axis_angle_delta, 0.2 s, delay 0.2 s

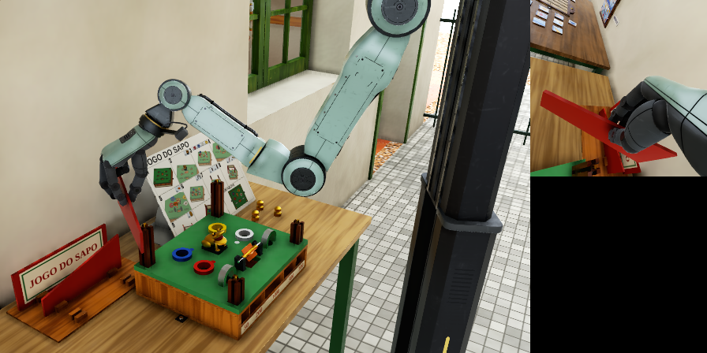R 647 42 307, 4 1 -100, 88 47 3, 1, tips 20 43 148, 31 63 150, 8 64 149, -14 51 67. Base. Camera 268 1071 857, 5 -91 -42, -100 -7 4

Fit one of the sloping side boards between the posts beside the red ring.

position: -7.3 0.8 0.7; rotation: 0.03 0.00 1.00 19.3; gripper: 0.0; thumb: 0.2 1.6 -0.5; index: -0.2 -0.9 -0.4; middle: -0.1 -0.6 -0.4; ring: 0.0 0.0 0.1
base: 0.0 0.0 0.0
